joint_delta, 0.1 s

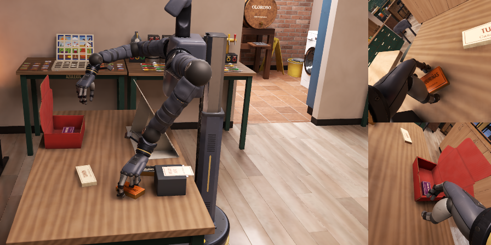R joints 73 50 -83 104 85 -51 -11, 521 -126 147, 0 0 -100, 46 89 0, 41, tips 15 19 124, 24 74 125, 6 75 125, -10 40 66, -21 39 60. L joints 37 104 -96 120 6 -44 127, 266 559 17, 0 0 -100, -62 -78 0, 76, tips 15 -4 124, 24 -99 126, 6 -93 125, -10 -40 66, -22 -39 59. Torso joints 683. Base. Camera 197 1906 790, -9 -93 -35, -100 7 5

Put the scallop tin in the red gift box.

Rt500500500i500500500m500500500r500500500l500500500 L500501499501499499501495t500495500i500495499m500505500r500500500l500500500
